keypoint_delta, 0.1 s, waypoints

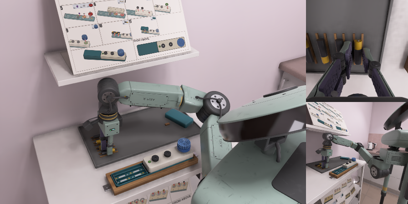R -154 719 779, -7 100 2, 44 5 -90, 19. Base. Camera 1611, 1 55 83, 100 -1 0

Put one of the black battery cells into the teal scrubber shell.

R491501501515502497515499497 B500500500
